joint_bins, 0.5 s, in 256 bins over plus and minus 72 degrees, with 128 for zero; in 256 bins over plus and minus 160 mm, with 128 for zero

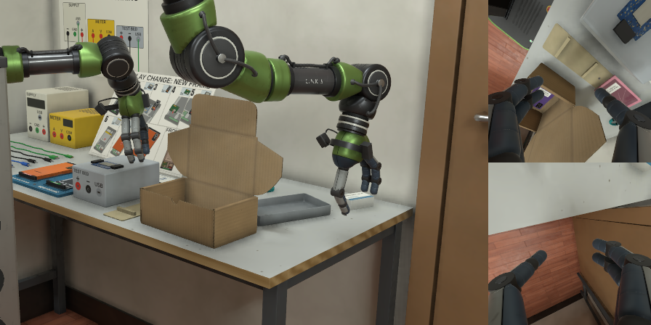R joints 18 17 70 -5 -106 -19, 554 -363 114, 34 3 -94, 94 -1 34, 68, tips 0 -43 145, 12 42 146, -12 42 146. L joints -23 -20 113 -31 -68 -110, 386 131 145, 9 -17 -98, 78 62 -4, 76, tips 0 47 145, 12 -47 146, -12 -46 147. Torso joints 770. Base. Camera -547 -1088 494, 71 67 -24, 69 -72 3

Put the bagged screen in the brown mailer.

128 128 128 128 128 128 138 128 128 128 128 128 128 128 128 128 143 158 94 117 111 154 154 128 128 128 128 128 128 128 128 128 128 128 128 128
